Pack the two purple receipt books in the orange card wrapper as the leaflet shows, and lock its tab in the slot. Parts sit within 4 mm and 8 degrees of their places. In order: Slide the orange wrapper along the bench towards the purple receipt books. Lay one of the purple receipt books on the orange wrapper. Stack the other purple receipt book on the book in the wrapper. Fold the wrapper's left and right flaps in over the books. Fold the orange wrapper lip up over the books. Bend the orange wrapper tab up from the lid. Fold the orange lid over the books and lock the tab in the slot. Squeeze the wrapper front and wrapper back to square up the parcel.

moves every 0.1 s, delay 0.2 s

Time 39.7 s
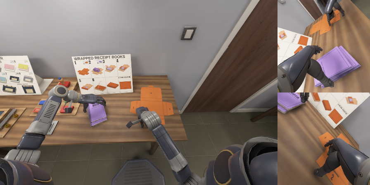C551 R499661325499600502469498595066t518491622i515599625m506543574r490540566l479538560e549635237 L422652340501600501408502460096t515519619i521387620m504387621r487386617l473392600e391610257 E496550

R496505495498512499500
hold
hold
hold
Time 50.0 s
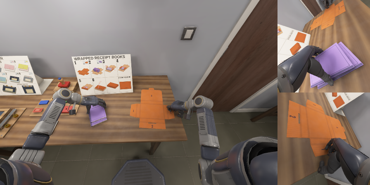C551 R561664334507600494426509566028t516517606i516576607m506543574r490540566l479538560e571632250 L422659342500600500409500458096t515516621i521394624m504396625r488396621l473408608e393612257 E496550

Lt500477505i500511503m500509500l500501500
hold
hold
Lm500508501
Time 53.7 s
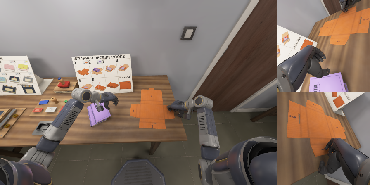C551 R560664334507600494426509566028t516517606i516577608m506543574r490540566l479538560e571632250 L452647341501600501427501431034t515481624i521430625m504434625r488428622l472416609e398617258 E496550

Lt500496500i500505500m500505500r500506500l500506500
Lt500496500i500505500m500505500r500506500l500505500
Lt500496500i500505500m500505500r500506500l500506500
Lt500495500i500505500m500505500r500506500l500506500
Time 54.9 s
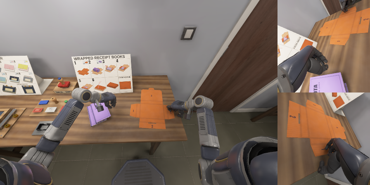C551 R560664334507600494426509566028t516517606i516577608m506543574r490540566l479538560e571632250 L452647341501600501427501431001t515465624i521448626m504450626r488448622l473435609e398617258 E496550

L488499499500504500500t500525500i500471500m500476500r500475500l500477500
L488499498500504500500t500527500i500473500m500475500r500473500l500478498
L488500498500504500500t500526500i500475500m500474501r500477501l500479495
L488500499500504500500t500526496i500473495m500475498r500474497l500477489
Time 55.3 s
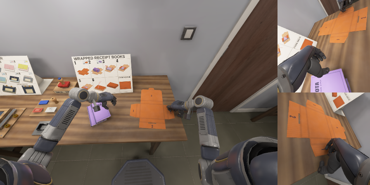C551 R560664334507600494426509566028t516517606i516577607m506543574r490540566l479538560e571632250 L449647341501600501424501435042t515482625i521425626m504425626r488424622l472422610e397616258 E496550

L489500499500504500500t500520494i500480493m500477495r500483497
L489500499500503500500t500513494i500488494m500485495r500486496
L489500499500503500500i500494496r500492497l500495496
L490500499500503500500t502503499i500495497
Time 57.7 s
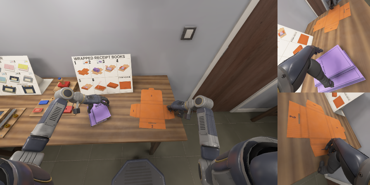C551 R560664334507600494426509566028t516517606i516576608m506543574r490540566l479538560e571632250 L428654341500600501413501451096t515520619i520391623m504386621r487386618l472389597e393613256 E496550

L500511499i500496497
L500506499i500496497
Li500496497
Li500496497
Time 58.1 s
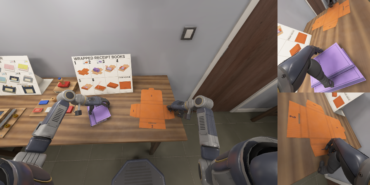C551 R560664334507600494426509566028t516517606i516577608m506543574r490540566l479538560e571632250 L428659341500600500413500451096t515520619i521390623m504386621r487386618l472389597e394615255 E496550

Li500496497
Li500497497
hold
R500501499
Li500498499
L499500499
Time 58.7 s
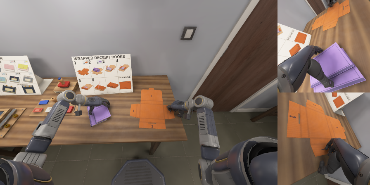C551 R560664334507600494426509566028t516517606i516577608m506543574r490540566l479538560e571632250 L428659341500600500413500451096t515520619i521389621m504386621r487386618l472389597e394615255 E496550

hold
hold
Lt500499501i500501501m500501501r500502501l500502501
Lt500495503i500506503m500505503r500506503l500509506
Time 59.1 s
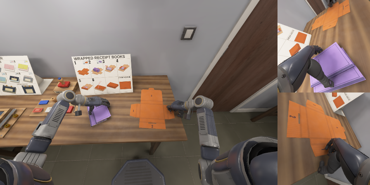C551 R560664334507600494426509566028t516517606i516576607m506543574r490540566l479538560e571632250 L428659341500600500413500451096t515520619i521387620m504386621r487386618l472389597e394615255 E496550

Lt500494503l500507505
Lt500493503i500507503m500506503r500505503
Lt500494503m500506502r500505501l500503502
Li500503502m500505501r500505501l500503502
Lt500494502i500498499m500505500r500505500l500503502
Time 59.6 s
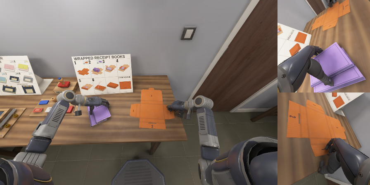C551 R560664334507600494426509566028t516517606i516577607m506543574r490540566l479538560e571632250 L428659341500600500413500451096t515517621i521393623m504391624r488392621l472396602e394615255 E496550

Lt500497501m500505500r500505500l500504502
Lt500491502i500501500m500501500r500501500l500501500
Lt500483505i500506503m500502501r500502501
Lt500474506i500511504m500503501r500503501
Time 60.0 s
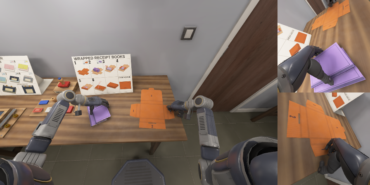C551 R560664334507600494426509566028t516517606i516577607m506543574r490540566l479538560e571632250 L428659341500600500413500451096t515516622i521393623m504397625r488397621l472400605e394615255 E496550

Lt500476505m500505501
Lm500507501l500500501
Li500510503
hold
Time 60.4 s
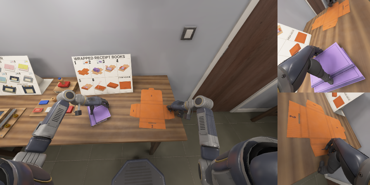C551 R560664334507600494426509566028t516517606i516577607m506543574r490540566l479538560e571632250 L428659341500600500413500451096t515513623i521394624m504396626r487396621l472400604e394614255 E496550

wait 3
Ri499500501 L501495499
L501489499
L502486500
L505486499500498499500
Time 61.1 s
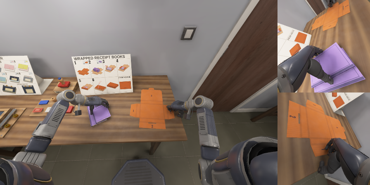C551 R560664334507600494426509566028t516517606i516576607m506543574r490540566l479538560e571632250 L428658341500600500413500452096t515513623i521395624m504396626r487396621l472400605e394614255 E496550

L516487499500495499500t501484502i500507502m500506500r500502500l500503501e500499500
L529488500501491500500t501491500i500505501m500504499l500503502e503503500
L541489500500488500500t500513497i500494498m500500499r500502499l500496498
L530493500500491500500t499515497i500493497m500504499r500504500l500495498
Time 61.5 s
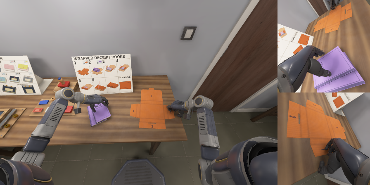C551 R560664334507600494426509566028t516517606i516576608m506543574r490540566l479538560e571632250 L431653341501600500414501448071t515490627i521405627m504403626r488400622l472401605e393614255 E496550

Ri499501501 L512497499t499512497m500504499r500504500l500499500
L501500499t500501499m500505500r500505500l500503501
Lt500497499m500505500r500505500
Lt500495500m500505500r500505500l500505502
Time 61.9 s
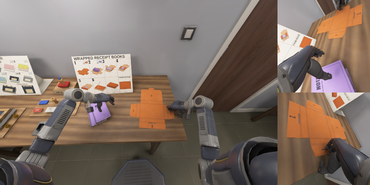C551 R560664334506600494426509566028t516517606i516576608m506543574r490540566l479538560e571632250 L442650341500600501421501438079t515500625i521405627m504408625r488404622l472398604e395616256 E496550

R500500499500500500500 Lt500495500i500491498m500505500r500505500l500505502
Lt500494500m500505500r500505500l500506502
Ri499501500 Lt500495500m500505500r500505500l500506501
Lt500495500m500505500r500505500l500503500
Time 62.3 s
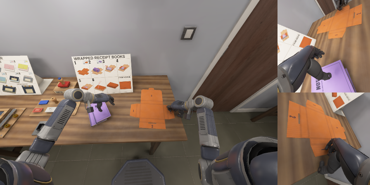C551 R560664334506600494426509566028t516517606i516576608m506543574r490540566l479538560e571632250 L442650341501600501421501439072t515495624i521404627m504414625r488410622l473408608e396616256 E496550

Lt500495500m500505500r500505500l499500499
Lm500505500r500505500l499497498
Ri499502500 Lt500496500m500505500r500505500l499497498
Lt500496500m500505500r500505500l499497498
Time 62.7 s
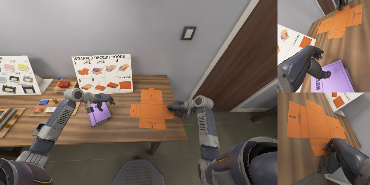C551 R560664334506600494426509566028t516517606i516576608m506543574r490540566l479538560e571632250 L442650341501600501421501439065t515489624i521398625m504420625r488416622l474417611e396616256 E496550

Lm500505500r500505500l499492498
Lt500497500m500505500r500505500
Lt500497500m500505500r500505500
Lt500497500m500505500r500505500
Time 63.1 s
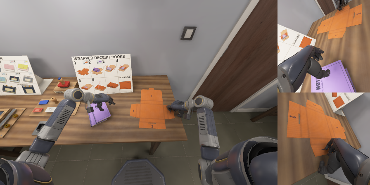C551 R560664334506600494426509566028t516517606i516577607m506543574r490540566l479538560e571632250 L442650341501600501421501439058t515485624i521398625m504426625r488422622l473416611e396616256 E496550

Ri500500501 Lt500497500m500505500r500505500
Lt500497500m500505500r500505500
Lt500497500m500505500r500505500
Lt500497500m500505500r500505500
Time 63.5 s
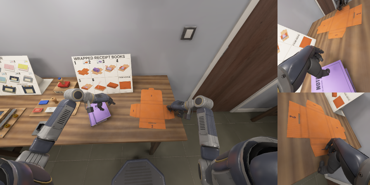C551 R560664334506600494426509566028t516517606i516577607m506543574r490540566l479538560e571632250 L442650341501600501421501439052t515482624i521398625m504432625r488429622l472410609e396616256 E496550

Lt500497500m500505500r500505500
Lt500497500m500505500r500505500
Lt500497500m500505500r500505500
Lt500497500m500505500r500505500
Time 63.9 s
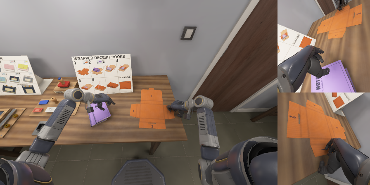C551 R560664334506600494426509566028t516517606i516577608m506543574r490540566l479538560e571632250 L442650341501600501421501439045t515478624i521398625m504438625r488435622l472410609e396616256 E496550

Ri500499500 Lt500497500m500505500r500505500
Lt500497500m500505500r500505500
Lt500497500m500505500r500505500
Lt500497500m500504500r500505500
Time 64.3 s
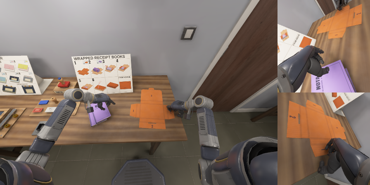C551 R560664334506600494426509566028t516517606i516577608m506543574r490540566l479538560e571632250 L442650341501600501421501439039t515475624i521398625m504444625r488441622l472410609e396616256 E496550

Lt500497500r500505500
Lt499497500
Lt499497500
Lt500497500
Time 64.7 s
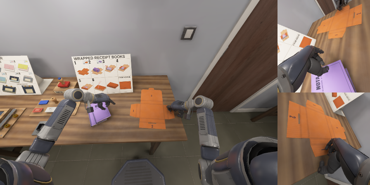C551 R560664334506600494426509566028t516517606i516576608m506543574r490540566l479538560e571632250 L442650341501600501421501439033t516472624i521398625m504449625r488447622l472410609e396616256 E496550

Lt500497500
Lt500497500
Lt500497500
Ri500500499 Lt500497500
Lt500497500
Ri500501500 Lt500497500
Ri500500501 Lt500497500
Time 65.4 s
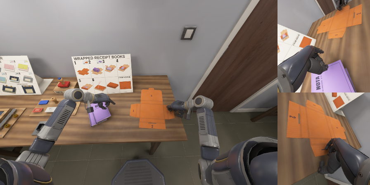C551 R560664334506600494426509566028t516517606i516576607m506543574r490540566l479538560e571632250 L442650341501600501421501439027t515466624i521398625m504450625r488449622l472410609e396616256 E496550

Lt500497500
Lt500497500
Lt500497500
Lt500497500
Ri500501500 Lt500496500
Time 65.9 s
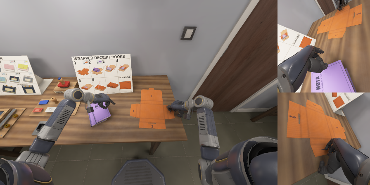C551 R560664334506600494426509566028t516517606i516576608m506543574r490540566l479538560e571632250 L442650341501600501421501439022t515461624i521398625m504450625r488449622l472410609e396616256 E496550

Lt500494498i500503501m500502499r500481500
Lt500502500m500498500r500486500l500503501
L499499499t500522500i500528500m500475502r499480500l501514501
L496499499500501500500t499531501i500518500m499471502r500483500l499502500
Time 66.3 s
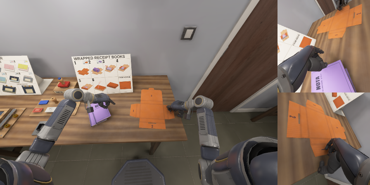C551 R560664334507600494426509566028t516517606i516576607m506543574r490540566l479538560e571632250 L442650341501600501421501439017t516456624i521399626m504450625r488440622l472409609e396616256 E496550

L493499499500502500500t500535500i500503498m500465499r500478500l500493498
L492500499500503500500t500532499i501481498m500470498r500474500l500484496
L493500499t500527498i501475497m501477499r500472499l500481492
L493499499500502500500t500523495i500477494m501475495r500480497l501484491
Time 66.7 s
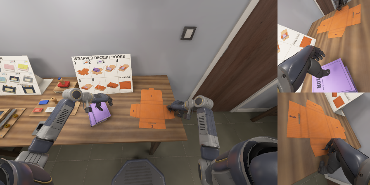C551 R560664334506600494426509566028t516517606i516576607m506543574r490540566l479538560e571632250 L440650341501600501420501440059t515489625i521414626m503416626r488416622l472410609e395615256 E496550

L493499499500502500500t500515495r500485496
L494499499500502500500t500510496m500489496r500491496
L494500499500502500500l499496497
L494500499500502500500
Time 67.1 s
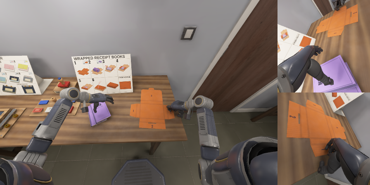C551 R560664334506600494426509566028t516517606i516576607m506543574r490540566l479538560e571632250 L437650341501600500418501443096t515516621i521388621m504388622r487390619l473395602e394615256 E496550

L495499499l499497498
Ri499501501 L495499499500502500500
L494500499
L495500499l499496498
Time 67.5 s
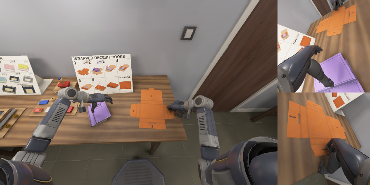C551 R560664334506600494426509566028t516517606i516576607m506543574r490540566l479538560e571632250 L435650341501600500416501445096t515520619i521387620m504387621r487386618l473394601e394614256 E496550

L495499499500501500500
L495499499500502500500l499496497
L495500499l499497498
L496501499500501500500
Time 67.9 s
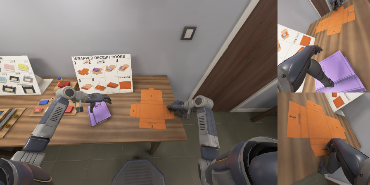C551 R560664334506600494426509566028t516517606i516576608m506543574r490540566l479538560e571632250 L432650341501600500415501447096t515520619i521387620m504387621r487386618l472391599e393613256 E496550

L496501499
L496502499501501500500
L496504499
L497505499500501500500
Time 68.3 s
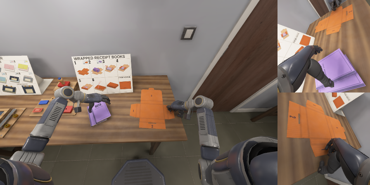C551 R560664334506600494426509566028t516517606i516576608m506543574r490540566l479538560e571632250 L430650341501600500414501448096t515520619i521387620m504387621r487386618l471389597e393613256 E496550

L497505499
L497505499500501500500
L497504499
Ri499501500
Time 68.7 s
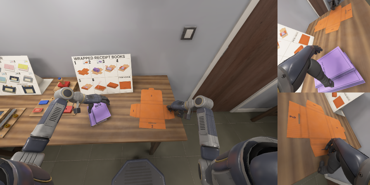C551 R560664334506600494426509566028t516517606i516576608m506543574r490540566l479538560e571632250 L429653341501600501414501449096t515520619i521387620m504387621r487386618l471389597e393614255 E496550

L500500499
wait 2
L500503499
L500508499
L500512499
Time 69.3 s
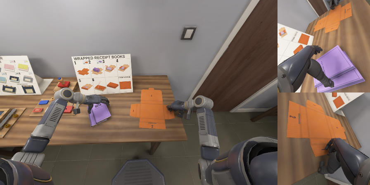C551 R560664334506600494426509566028t516517606i516577608m506543574r490540566l479538560e571632250 L428654341501600501414501450096t515520619i521387620m504387621r487386618l471389597e393614255 E496550

L501512499e501501500
L501509499
hold
hold
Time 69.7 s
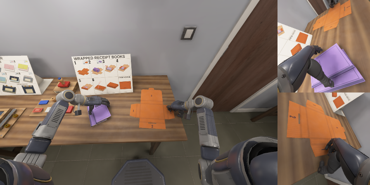C551 R560664334506600494426509566028t516517606i516577608m506543574r490540566l479538560e571632250 L428658341501600500414501450096t515520619i521387620m504387621r487386618l471389597e394615254 E496550

Lt500499500m500501500r500501501l500502501
Ri500501500 Lt500493504i500504503m500505503r500505503l501509506
Ll500507505
Li500506503m500504503r500506503
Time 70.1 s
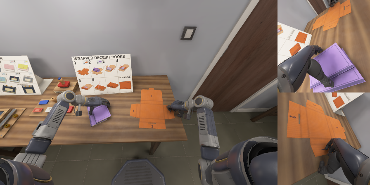C551 R560664334506600494426509566028t516517606i516577608m506543574r490540566l479538560e571632250 L428659341501600500414501450096t515519619i521387620m504387621r487386618l472390598e394615254 E496550

Lt500492503i500507503m500505502r500506502l500503502
Lt500492503i500506502m500505501r500505501l500503502
Lm500505501r500505500l501503502
Lt500497501i500499500m500505500r500505500l500504502
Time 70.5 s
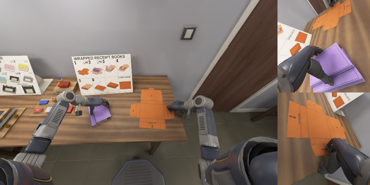C551 R560664334506600494426509566028t516517606i516577607m506543574r490540566l479538560e571632250 L428659341501600500414501450096t515516622i521394624m504393625r487394622l472397603e394615254 E496550

Li500498499m500505500r500501500
Lt500493502i500499500m499500500r500501500l500499500
Lt500487504i500503501r500501500
Ri499500500 Lt500486504m500500501
Lm501502501r500502501
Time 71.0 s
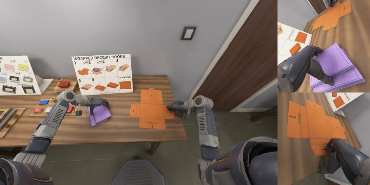C551 R560664334506600494426509566028t516517606i516577607m506543574r490540566l479538560e571632250 L428659341501600500414501450096t515516622i521393624m504397625r487397621l472400605e394615254 E496550

Lt500488503m501503500r500503501
hold
Ri500499501 Lr500502501
Lt499489503
hold
Lt499486504i500505502m500506501l500501501
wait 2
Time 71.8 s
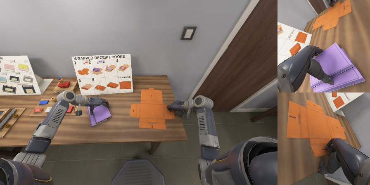C551 R560664334506600494426509566028t516517606i516576608m506543574r490540566l479538560e571632250 L428659341500600500414501450096t515514622i521395624m504396625r487396622l472401605e394615255 E496550

hold
L501499500
L501497500
L500495499
R501500499i500501500 L500493499
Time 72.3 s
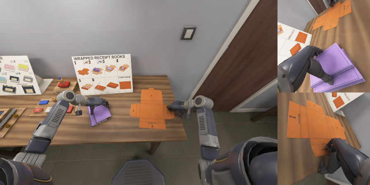C551 R560664334506600494426509566028t516517606i516576608m506543574r490540566l479538560e571632250 L428659341501600500414501450096t515514622i521395624m504397626r487397622l472402606e394615255 E496550

L500493499
L501494499
Lt500491502m500504500
L500500499t501493502i500503501r500499500
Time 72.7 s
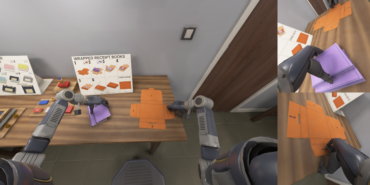C551 R560664334506600494426509566028t516517606i516577608m506543574r490540566l479538560e571632250 L428656341501600501414501450096t514509624i521396625m504398626r487397622l472402606e394614255 E496550

hold
Lt501494502i500503501m500503500l500501500
L500501499500500500500
L500502499498500503500
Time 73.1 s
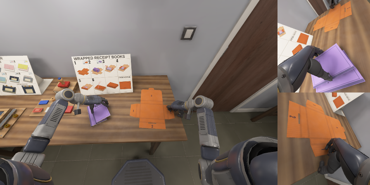C551 R560664334506600494426509566028t516517606i516577608m506543574r490540566l479538560e571632250 L428656341501600500414501450091t514505625i521398625m504399626r487397622l472402606e393614255 E496550

Ri499500500 L500504499497500505500r500499500
L501504500497500506500
L501503500498500505500
hold
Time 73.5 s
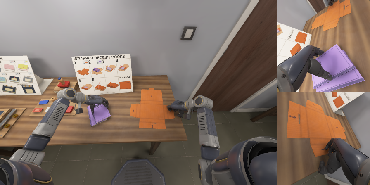C551 R560664334506600494426509566028t516517606i516577608m506543574r490540566l479538560e571632250 L428656341495600497414495450088t515503626i521399626m504400626r487397622l472403606e393613257 E496550

L500501499499500501500r500499500
hold
hold
L499499498l500502501
